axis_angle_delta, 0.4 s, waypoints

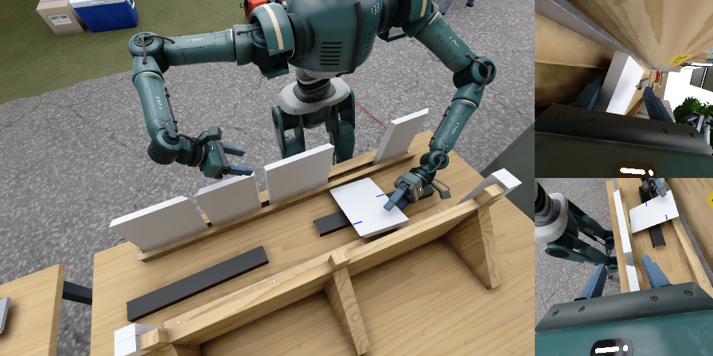R 285 -397 284, 0 76 -65, 100 -1 -1, 62. L 500 -9 74, 33 -86 -39, -12 -45 89, 71. Base. Camera 717 -449 803, -56 14 -82, 36 93 -8

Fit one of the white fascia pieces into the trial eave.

right position: 0.0 0.0 0.0
left position: -0.4 0.3 0.8; rotation: -0.64 -0.75 -0.16 3.4; gripper: 5.2
base: 0.0 0.0 0.0
